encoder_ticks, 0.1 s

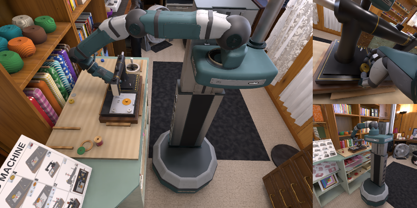R joints 100 84 42 97 -157, -47 -493 953, -21 19 -96, 48 88 7, 17, tips 12 25 107, 23 69 108, 6 45 69. Torso joints 838. Base. Camera 662 -268 1606, -66 1 -75, -1 100 2
3189,3004,2531,3153,261,17,12,25,107,23,69,108,6,45,69,838,0,0,2048

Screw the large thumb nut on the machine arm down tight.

3189,3004,2532,3152,261,11,3,30,106,30,63,107,6,45,68,838,0,0,2048
